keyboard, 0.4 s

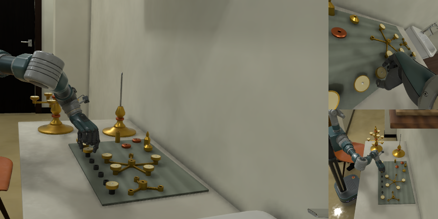R -268 450 1320, 0 100 1, 89 0 -46, 31, tips 15 15 124, 15 78 126, 7 44 74, -10 40 66, -22 40 59. Base. Camera 495, 1 20 98, 100 -7 0

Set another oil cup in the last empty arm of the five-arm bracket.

> f3 x10 thumb 0 5 0 index 0 -8 0
